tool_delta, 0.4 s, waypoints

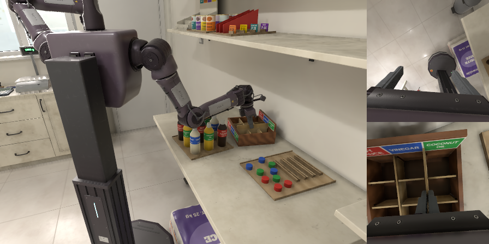R 354 568 1137, 25 97 2, 9 0 -100, 3. L -519 208 1359, 0 100 0, 97 0 -26, 110. Base. Camera 647, -2 42 91, 100 4 0

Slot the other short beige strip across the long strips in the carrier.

R493500525500500500497 L500501500500500500500 B500500500
